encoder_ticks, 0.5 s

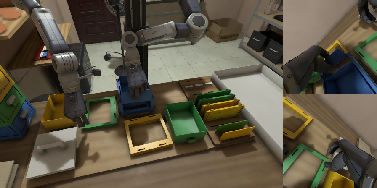R joints 52 88 -125 76 79 -33 37, 546 -331 106, -20 0 -98, 98 -1 -20, 34, tips 15 22 125, 24 71 125, 6 71 126, -10 40 66, -21 39 59. L joints -8 59 -86 73 15 -83 82, 502 -107 135, 11 9 -99, -99 5 -10, 0, tips 14 -39 124, 23 -52 125, 9 -51 125, -10 -43 55, -22 -41 51. Torso joints 703. Base. Camera 980 -164 627, -70 12 -70, 19 98 -2
2636,3051,625,2913,2947,1669,2467,34,15,22,125,24,71,125,6,71,126,-10,40,66,-21,39,59,1961,2717,1073,2883,2222,1107,2977,0,14,-39,124,23,-52,125,9,-51,125,-10,-43,55,-22,-41,51,703,0,0,2048

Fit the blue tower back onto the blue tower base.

2636,3050,625,2912,2947,1670,2467,34,15,22,125,24,72,126,6,72,126,-10,40,66,-21,39,59,1959,2707,1069,2872,2214,1120,2981,0,17,-62,114,21,-41,120,5,-40,119,-10,-42,56,-22,-41,51,703,0,0,2048
